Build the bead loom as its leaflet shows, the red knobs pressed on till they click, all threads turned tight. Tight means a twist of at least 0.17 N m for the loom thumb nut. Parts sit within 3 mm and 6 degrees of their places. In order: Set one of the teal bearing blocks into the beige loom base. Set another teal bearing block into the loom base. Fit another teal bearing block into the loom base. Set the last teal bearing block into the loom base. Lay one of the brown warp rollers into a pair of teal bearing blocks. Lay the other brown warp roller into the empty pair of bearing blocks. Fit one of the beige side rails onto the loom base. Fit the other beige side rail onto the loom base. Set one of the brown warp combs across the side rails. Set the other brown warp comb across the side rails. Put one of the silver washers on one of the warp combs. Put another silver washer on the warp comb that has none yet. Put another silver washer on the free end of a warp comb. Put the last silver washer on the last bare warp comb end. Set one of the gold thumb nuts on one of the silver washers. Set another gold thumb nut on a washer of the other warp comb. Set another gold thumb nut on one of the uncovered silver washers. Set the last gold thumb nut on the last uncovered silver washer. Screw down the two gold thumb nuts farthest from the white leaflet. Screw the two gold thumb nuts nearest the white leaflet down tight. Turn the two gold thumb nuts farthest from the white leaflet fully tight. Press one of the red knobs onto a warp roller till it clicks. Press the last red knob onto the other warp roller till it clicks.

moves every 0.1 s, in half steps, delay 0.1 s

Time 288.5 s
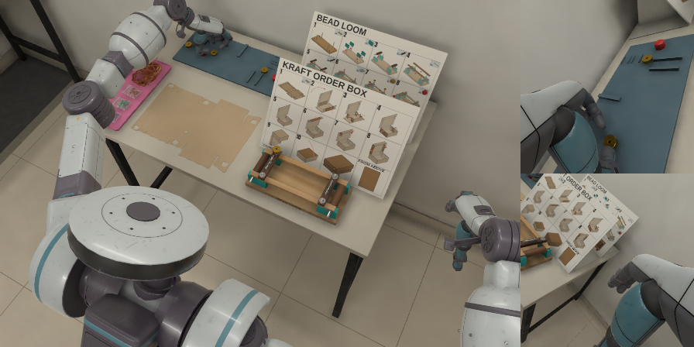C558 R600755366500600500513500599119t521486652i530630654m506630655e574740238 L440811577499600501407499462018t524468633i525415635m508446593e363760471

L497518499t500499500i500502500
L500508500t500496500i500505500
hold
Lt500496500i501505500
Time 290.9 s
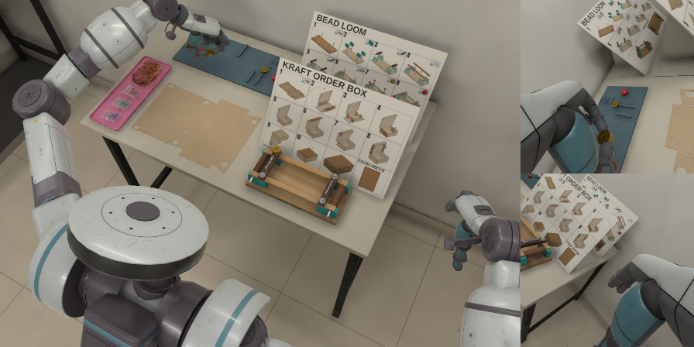C558 R600755366500600500513500599119t521486652i530630654m506630655e574740238 L444781539499600502405499468008t524463633i526423635m509445579e335749464

L529500362e455496479
L534502364497506499500
L538502367497506499500
L543500368497506499500
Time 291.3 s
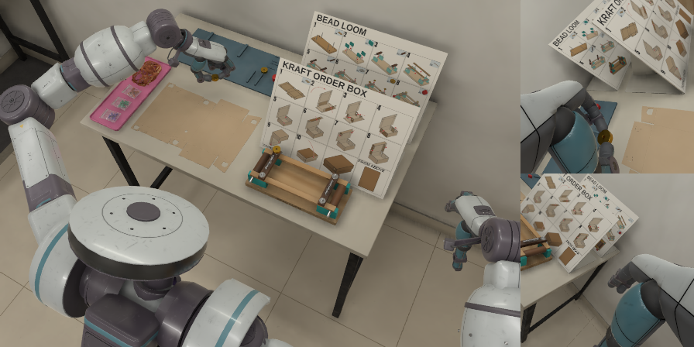C558 R600755366500600500513500599119t521486652i530630654m506630655e574741238 L450781511499600502404499472008t524463633i526423635m509445579e325749459

L549502370497506499500e503496501
L557502373e515492508
L563502376497506499500e528492515
L570502379497506499500e545490521
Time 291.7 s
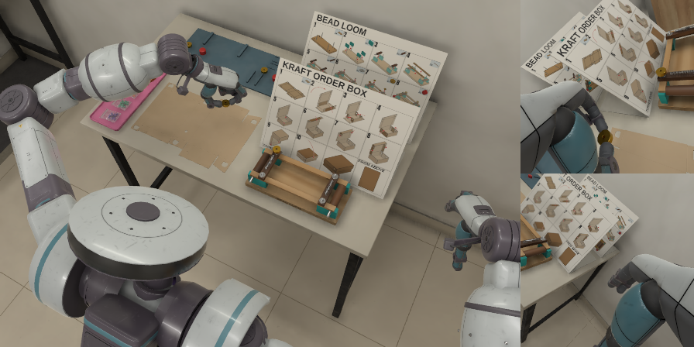C558 R600755366500600500513500599119t521486652i530630654m506630655e574740238 L460781485499600502403500474008t524463633i526423635m509445579e324748459

L577502385497506499500e560490527
L585500392e576488532
L591502398500504500500e588486535
L599500405500506500500e605488535
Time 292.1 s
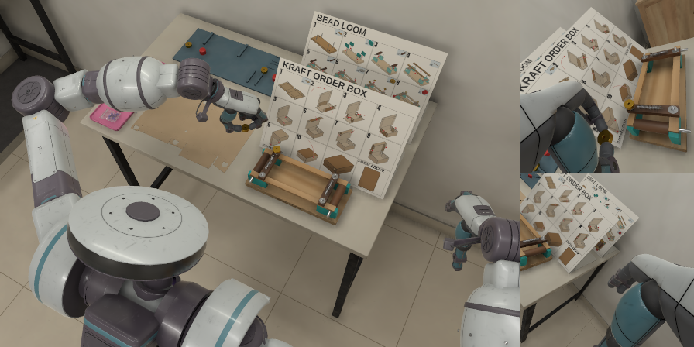C558 R600755366500600500513500599119t521486652i530630654m506630655e574740238 L477781462499600501403500478008t524463633i526423635m509445579e336746464

L605500413499506498500e619492532
L613500422499506498500e628488527
L617502431499506498500e631486521
L623500442
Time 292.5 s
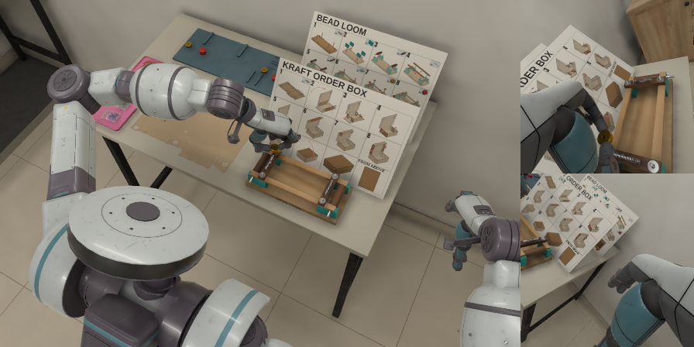C558 R600755366500600500513500599119t521486652i530630654m506630655e575740238 L499781445499600501402500482008t524463633i526423635m509445579e360743471

L625500450500504500500
L623504460500504500500e631496499
L615514469501506497500e618500492
L598530480501504497500e595514491
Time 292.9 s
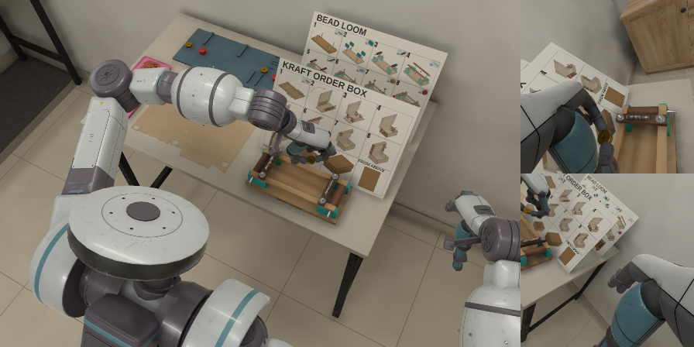C558 R600755366500600500513500599119t521486652i530630654m506630655e574740238 L521782436499600501401499485008t524463633i526423635m509445579e388741472

L573548488501504497500e566524492
L548550497e540528495
L525540500
L510522502
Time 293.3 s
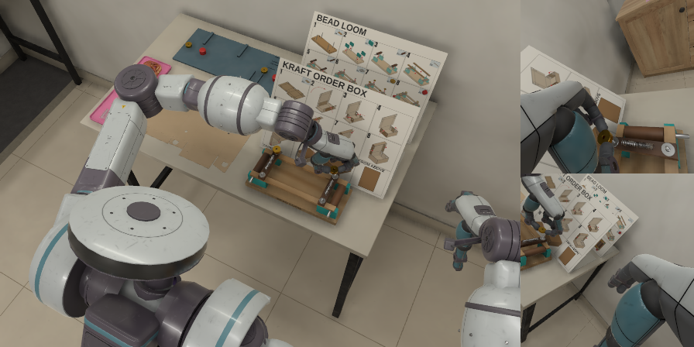C558 R600755366500600500513500599119t521486652i530630654m506630655e574740238 L537790432499600501401499487008t524463633i526423635m509445579e404744471

L501510502
hold
hold
L500500500
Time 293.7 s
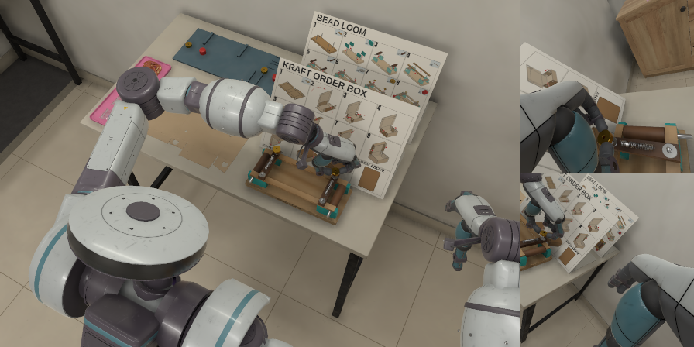C558 R600755366500600500513500599119t521486652i530630654m506630655e574740238 L539793432500600501401500487008t524463633i526423635m509445579e405747471

hold
L500502500
L500504500
L500504500
L500506500
L500508500
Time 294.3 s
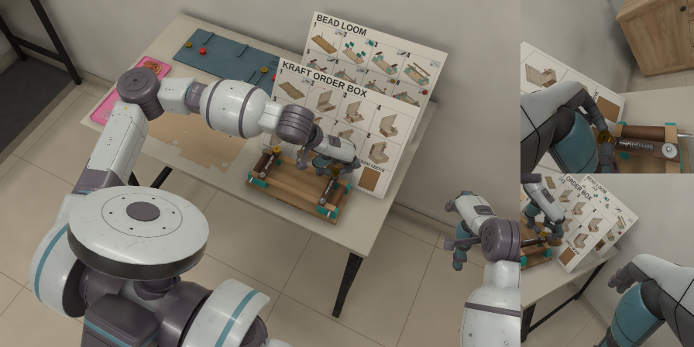C558 R600755366500600500513500599119t521486652i530630654m506630655e574740238 L539793432500600501401500487008t524463633i526423635m509445579e405747471

L500512500
L500510500
hold
hold
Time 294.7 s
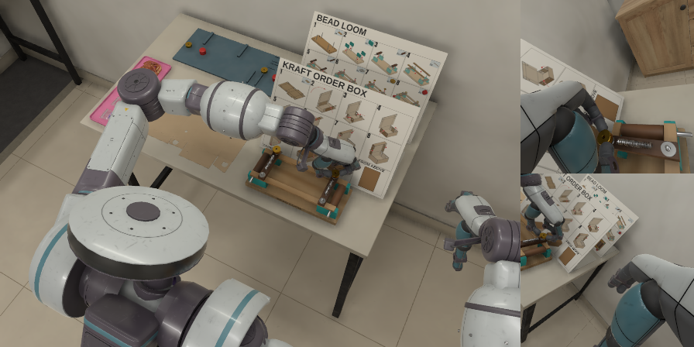C558 R600755366500600500513500599119t521486652i530630654m506630655e574740238 L539796432500600501401500487008t524463633i526423635m509445579e405748471

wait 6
Lm500499499
Lt500496499i501505499
L498498501500502500500t500501500i500501500m500501500
Li500499500m500501501
hold
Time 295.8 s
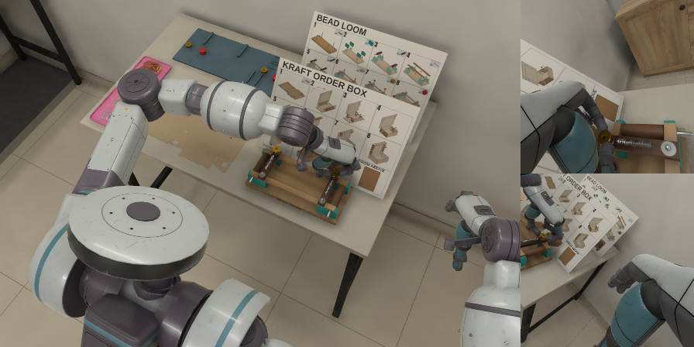C558 R600755366500600500513500599119t521486652i530630654m506630655e574740238 L539796432500600501401500488009t524463633i526422636m509445579e405748471

Lt500501500i500500499
Lt500502500i500499499
Lt500505500i499495499m500500501
Lt500504500i499494499m500501507
Lt500502500i499496500m500500507
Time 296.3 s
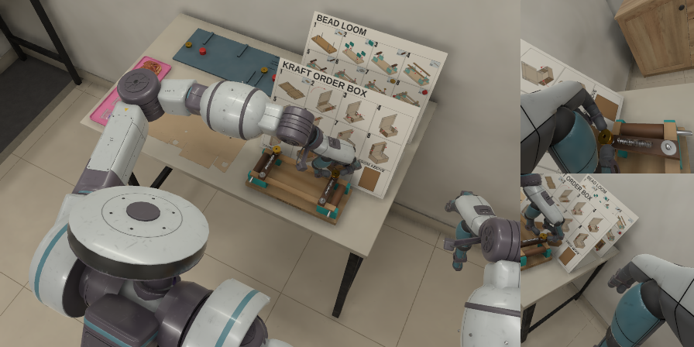C558 R600755366500600500513500599119t521486652i530630654m506630655e574740238 L539795433500600501401500488015t524467633i526418635m509445580e405748471

Lm500500508
Lm500500507
L499494498
L499478498500496500500
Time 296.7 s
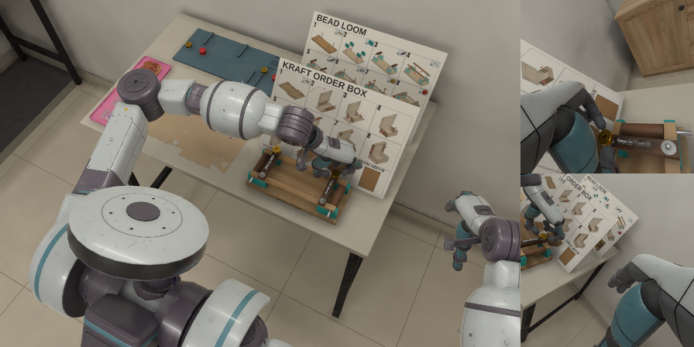C558 R600755366500600500513500599119t521486652i530630654m506630655e574740238 L539795432500600501401500488017t524468633i525415635m509446591e405748471

L492458502500492500500
L478442509500484500500m500500501
L451442519500478500500
L419456531500472500500e428470509
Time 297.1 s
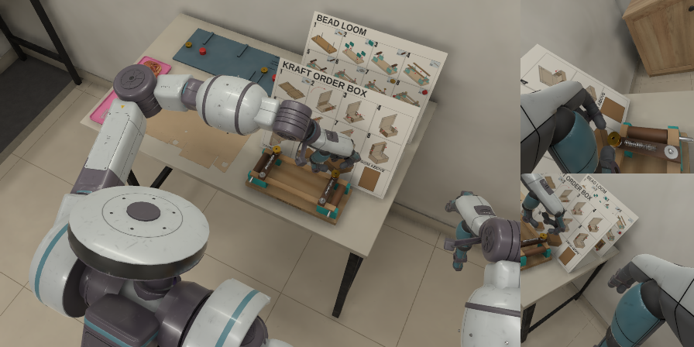C558 R600755366500600500513500599119t521486652i530630654m506630655e574740238 L537788433500600501402500482017t524468633i525415635m509446592e404745471

L395478542500468500500e399476510
L380492550500466500500e384488507
L375498555500466500500e377496502
L374502557498466501500e376500496
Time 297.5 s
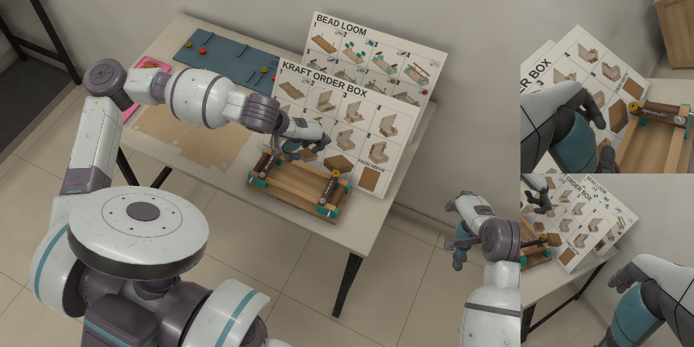C558 R600755366500600500513500599119t521486652i530630654m506630655e574740238 L514782442501600501409501459017t524468633i525415635m509446593e385740473

L376502561499466503500e377500490
L378502565499466503500e381504484
L381502570499466503500e380502478
L384502575499466503500e386502472
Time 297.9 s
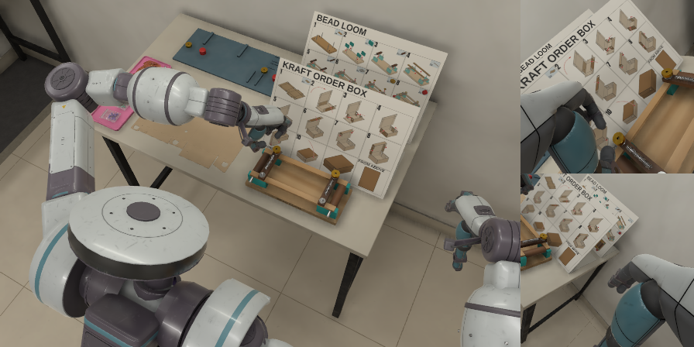C558 R600755366500600500513500599119t521486652i530630654m506630655e574740238 L489782455501600501421502438017t524468633i525415635m509446593e359741471

L387500582499466503500e393504469
L392502587499468503500e403506466
L401504595499466503500e417508467
L411506601499466503500e432508470
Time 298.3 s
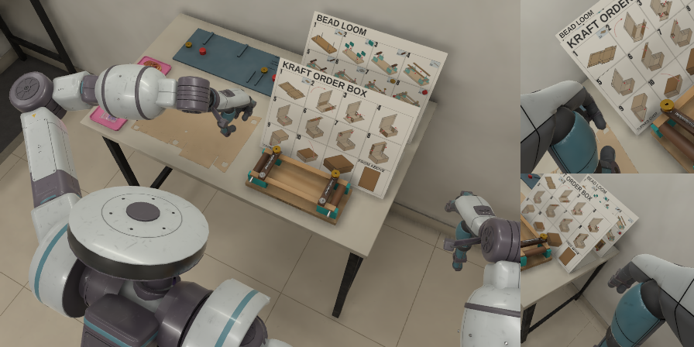C558 R600755366500600500513500599119t521486652i530630654m506630655e574740238 L466782471501600500438500422017t524468633i525415635m509446593e336742464

L425512610499466503500e452510478
L443524619499466503500e471512488
L466532624501466502500e501514502
L490536627503466501500e528512515
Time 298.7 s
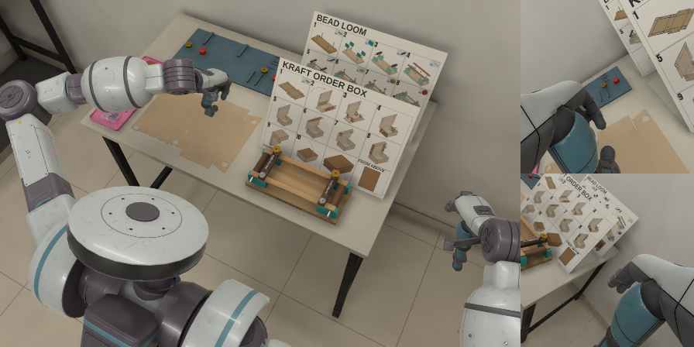C558 R600755366500600500513500599119t521486652i530630654m506630655e574740238 L452785491500600499456499410017t524468633i525415635m509446593e325744459

L515538626503466501500e554508526
L536542624503466501500e578514536
L556542619503466501500e601514541
L572542611503468501500e617516542
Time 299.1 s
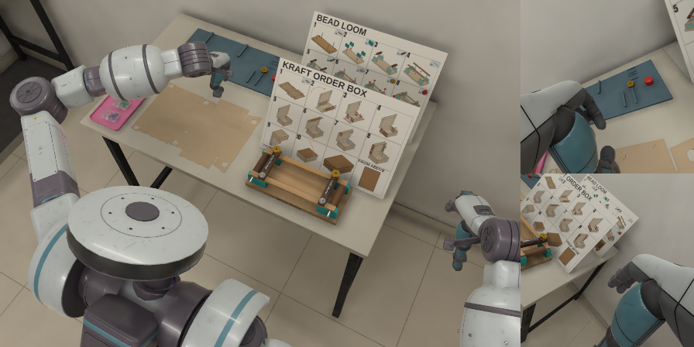C558 R600755366500600500513500599119t521486652i530630654m506630655e574740238 L454793520500600499482499402017t524468633i525415635m509446593e335746463

L585538604503468501500e631508537
L591540595503468501500e638512531
L593536586504468500500e644512524
L589536575504470500500e639514515
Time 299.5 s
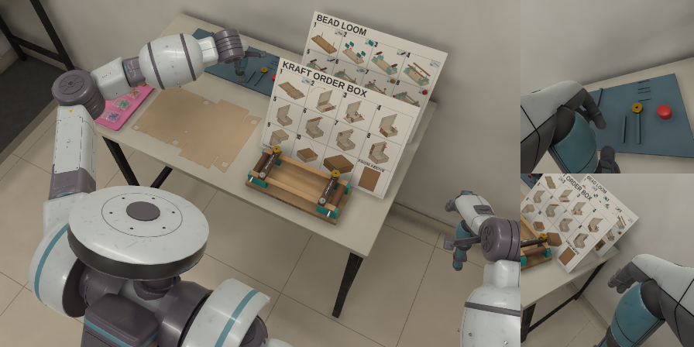C558 R600755366500600500513500599119t521486652i530630654m506630655e575740238 L468800538500600498502498400017t524468633i525415635m509446593e360749471

L579530560504476500500
L558522542504484500500
L537512523504490500500
L519504510
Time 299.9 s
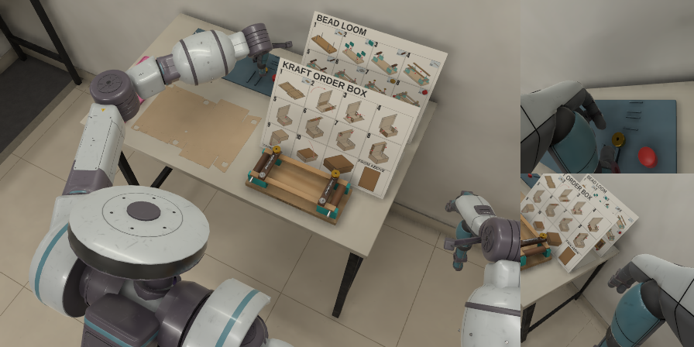C558 R600755366500600500513500599119t521486652i530630654m506630655e574740238 L484807552500600499520499402017t524468633i525415635m509446593e384751473

hold
hold
hold
hold
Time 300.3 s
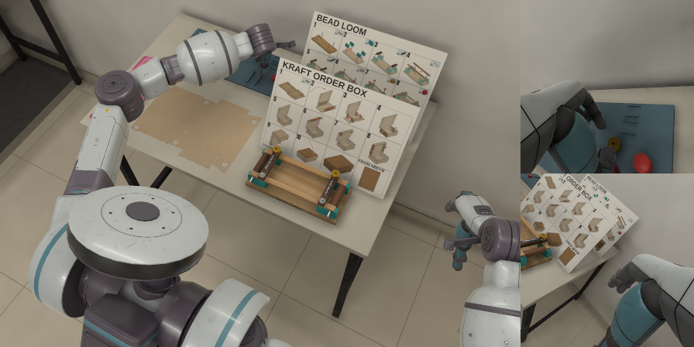C558 R600755366500600500513500599119t521486652i530630654m506630655e574740238 L485807553500600500521500402017t524468633i525415635m509446593e387752473

L502510499
L502522499
L502534499501500502500
L502538499
L502530499e500508500
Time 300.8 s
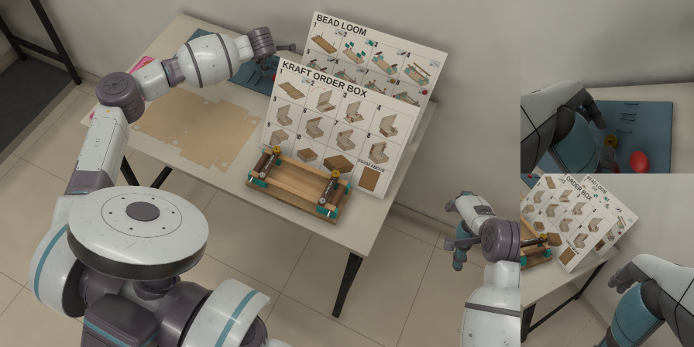C558 R600755366500600500513500599119t521486652i530630654m506630655e574740238 L485811553500600500521500402017t524468633i525415635m509446593e387754473

L501516502t500499500i500501500
L501504502t500495500i501505500
L500502500
Li501505500
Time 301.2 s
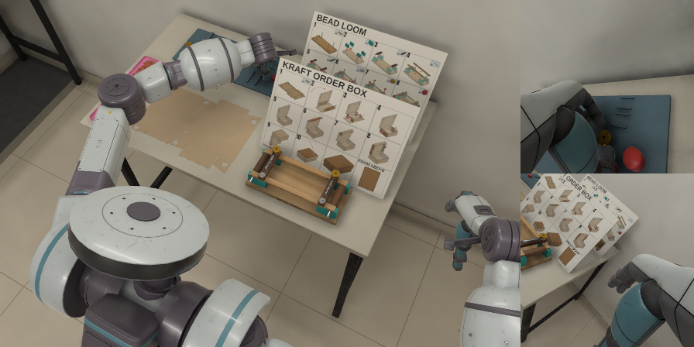C558 R600755366500600500513500599119t521486652i530630654m506630655e574741238 L486815553499600501521501402015t524467633i526417635m509446593e388755473

Li500504500
Lt500504500i500504500
Lt500501500i500501500
Lt501496498i501503498m500500497
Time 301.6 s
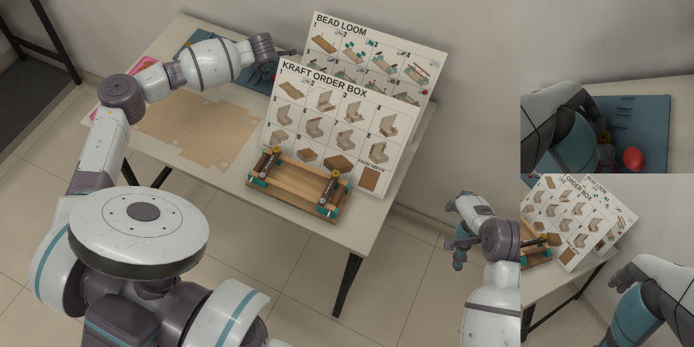C558 R600755366500600500513500599119t521486652i530630654m506630655e574741238 L486815553499600501521501402011t524466633i526422635m509446593e388755473

Lt501492497i501507497m500501496
L500498500t500493497i501507497m500501496
L497488499500502500500t500495499i501506498m500500496
L495472496500504500500t500497500i501503499m500500496
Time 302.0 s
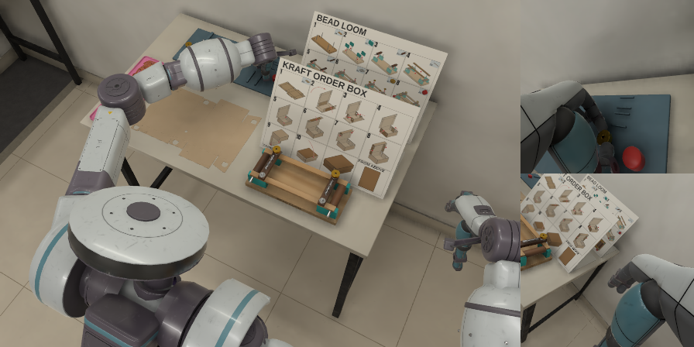C558 R600755366500600500513500599119t521486652i530630654m506630655e574741238 L486815553499600501521501402008t525463632i527424634m509447589e388755473

L485444488500510500500m500500496
L471418479500516500500i500503499m500500496e444462500
L456398469500524500500i500504499m500500496e419452497
L448390457499530498500t500495498i500505498m500500496e407454495
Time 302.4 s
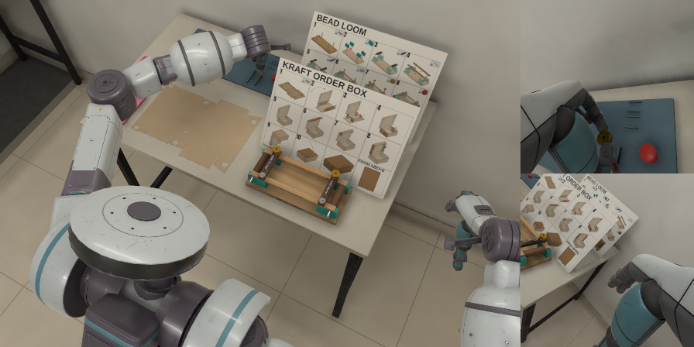C558 R600755366500600500513500599119t521486652i530630654m506630655e574741238 L482803550499600501512501401008t525464633i526423635m509446583e382751473

L439406444499532498500t500494498i501506498m500499497e395464490
L431434430498532501500i501507497e387474483
L426462412498532501500t500493498i501508497m500498499e379486476
L423486398497532499500t501492497i502508496e376502471
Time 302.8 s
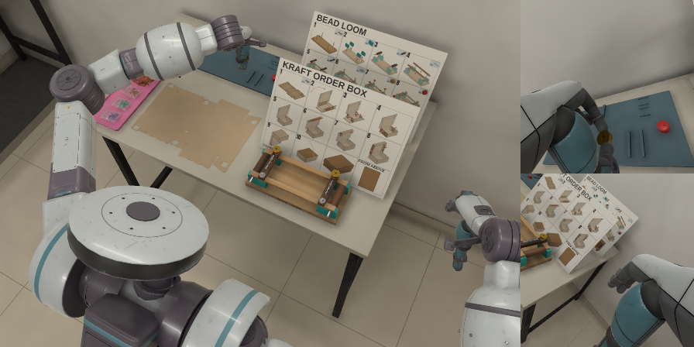C558 R600755366500600500513500599119t521486652i530630654m506630655e574740238 L469785537499600502490502400008t524463633i526424635m509445580e361743471

L430498385497534499500m500499499e383512467
L444500378496534502500t501490496i501509496e398510466
L466500371496534502500t501490497e420500468
L482502367496532500500
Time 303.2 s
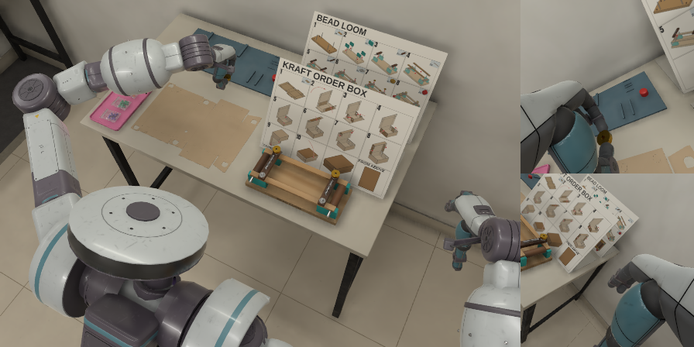C558 R600755366500600500513500599119t521486652i530630654m506630655e574741238 L457784514500600502468502405008t524463633i527424635m509444579e337744464

L501502366496532500500
L517504366496532502500
L537502369498534501500e504494503
L552504373497534499500e526490511
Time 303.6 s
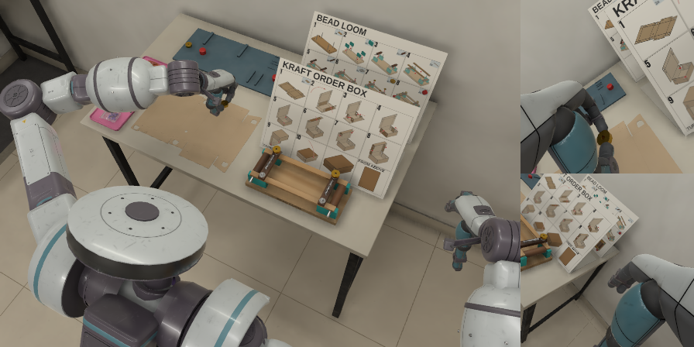C558 R600755366500600500513500599119t521486652i530630654m506630655e574740237 L458784487500600502447501415008t524463633i526424635m509444578e328745460

L566502377497534499500e547492520
L576500383498534501500e562492528
L582502389498534501500e579492530
L588502392497532499500e591496531
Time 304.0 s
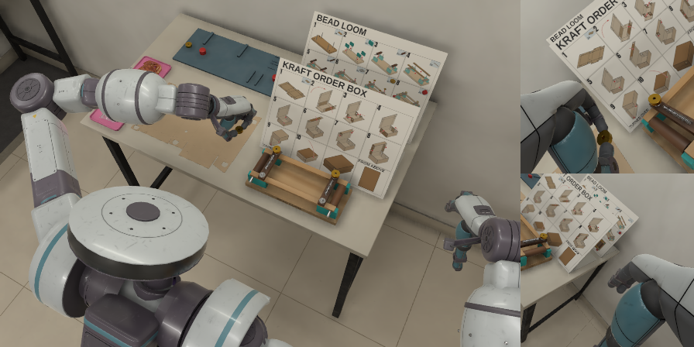C558 R600755366500600500513500599119t521486652i530630654m506630655e574740238 L471785462500600502429501430008t524463633i526424635m509444578e336743464

L592502397497532499500e602498530
L597502401499534498500t501492497i501508497e611494525
L602500405500534500500t501491497i501509497e614492523
L603500409500532500500i502510496e620494518
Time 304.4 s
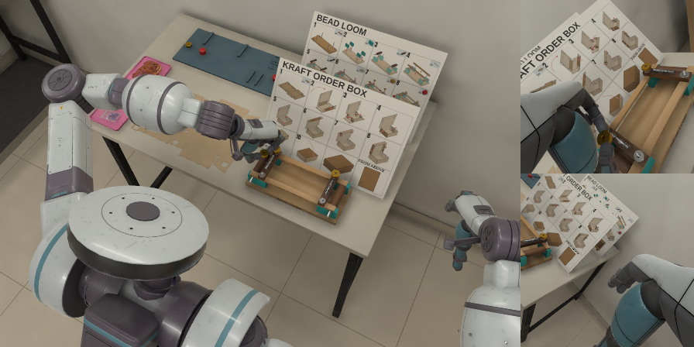C558 R600755366500600500513500599119t521486652i530630654m506630655e574740238 L488785444500600501416501446008t524463633i526424635m509444578e357742470

L605500413499532498500e621498511
L604502415499532498500e622500503
L601506422499532498500e616504497
L596514429499530498500e609508492
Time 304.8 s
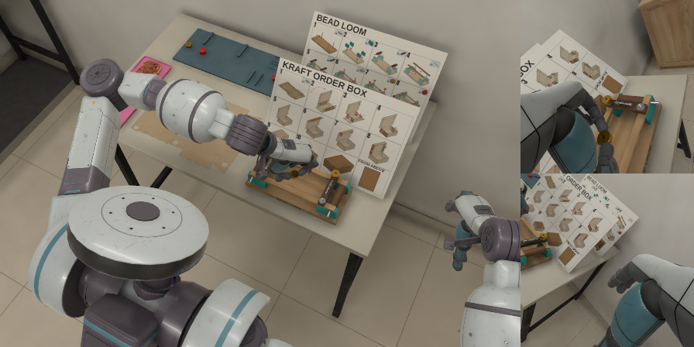C558 R600755366500600500513500599119t521486652i530630654m506630655e574740238 L512785424500600501405501469008t524463633i527424635m509444578e382740473

L580524442501526497500e588520492
L559536457499520498500e564528493
L535536477499514498500
L518526491
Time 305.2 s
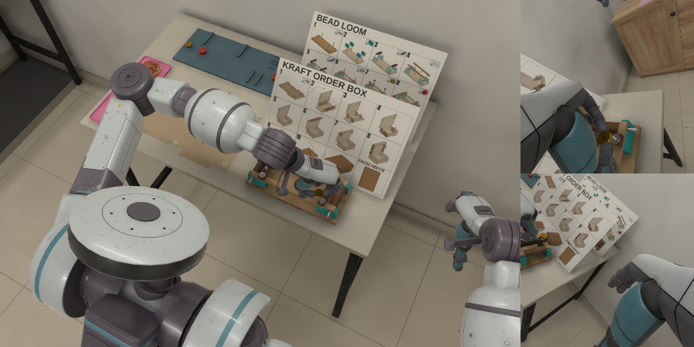C558 R600755366500600500513500599119t521486652i530630654m506630655e574740238 L526790413500600502401501484008t524463633i527424635m509444578e402743471

L505514497
Lt501493498i501507497
Lt501496499i500504498
hold
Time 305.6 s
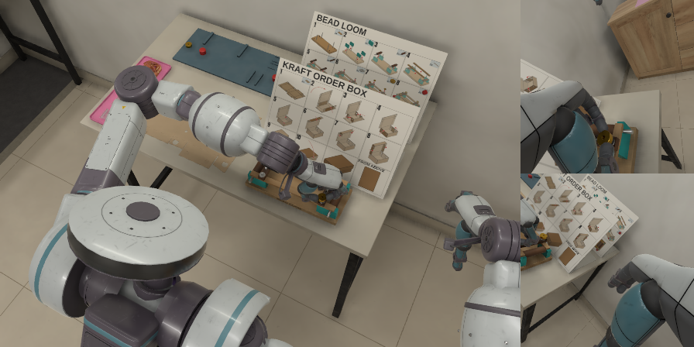C558 R600755366500600500513500599119t521486652i530630654m506630655e574740238 L528793412501600501401501487009t524463633i527424635m509444578e404746471

L500500500500502500500
L501500502
L504502503
L504502503
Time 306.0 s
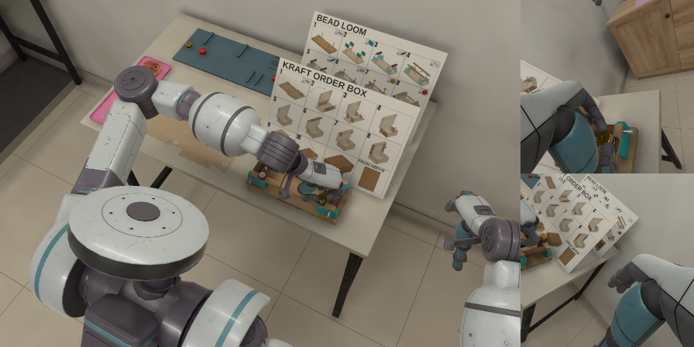C558 R600755366500600500513500599119t521486652i530630654m506630655e574740238 L528793412501600501401501488009t525463633i526424635m509444578e404746471

L504504503
L501506502
L500510500
L500514500t501495498i501506497
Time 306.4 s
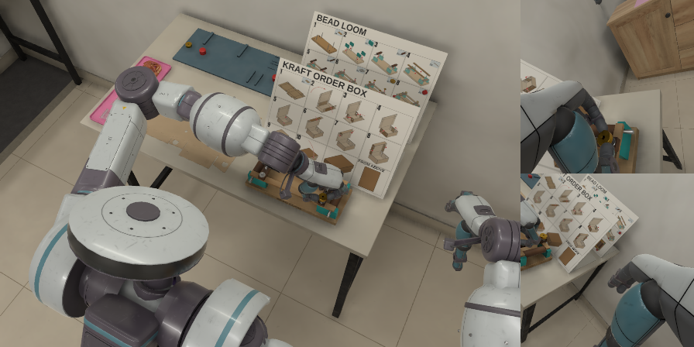C558 R600755366500600500513500599119t521486652i530630654m506630655e574740238 L529794412501600501401501488009t525463633i526424635m509444578e404746471

Li501505498
hold
Lt500493498i501506498
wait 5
Lt500495499i500504499
Lt500499500i500501500
Lt500501500i500499500
hold
Lt500501500i500499500
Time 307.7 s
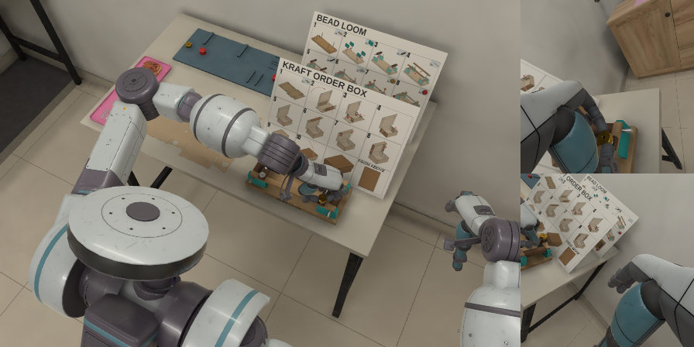C558 R600755366500600500513500599119t521486652i530630654m506630655e574740238 L529796412501600501401501488011t525465633i526423635m509444578e404747471

Lt500501500
Lt500504500i500496500
Lt500506500i499492499m500501505
Lt500504500i499494500m500502509
Lt499500500m500502509
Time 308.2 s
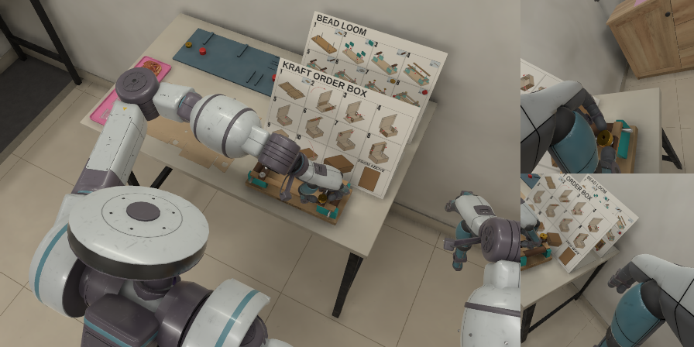C558 R600755366500600500513500599119t521486652i530630654m506630655e574740238 L529796412501600501401501488019t525470633i526417635m509445582e404748471

Ri498500500m500488500 Lt500497500m500500507
Ri495500500m500458491 Lm499499505
Ri493500499m501434464 Lm499499504
Ri494500499m503444446
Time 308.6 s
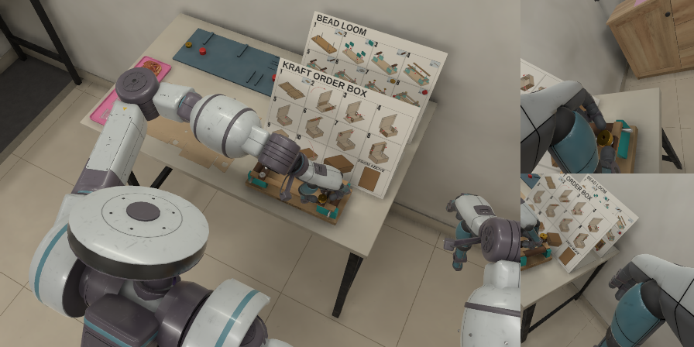C558 R600755366500600500513500599113t521486652i527629653m506611653e574740238 L529796412501600501401501488017t524468633i525415635m509446590e404748471

Rm501472457 Lm500500501
Rm501492480
Rm501497491
Rm500499494
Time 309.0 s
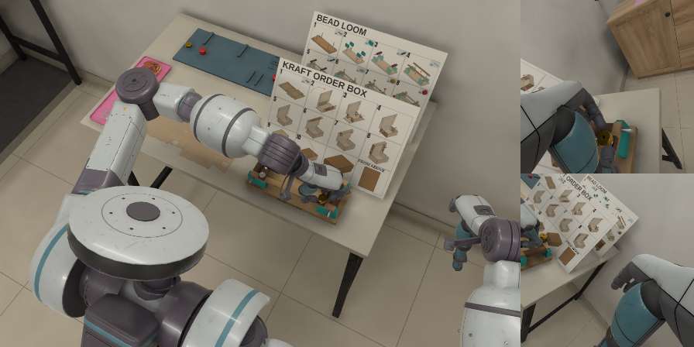C558 R600755366500600500513500599085t522486652i522629653m508554598e574740238 L529796412501600501401501488017t525468633i525415635m508446593e404748471

Rm500500496
hold
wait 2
Rt500503501i500490502 L500484500500498500500t500501500
Rt500506501i500487502 L495468503500496500500
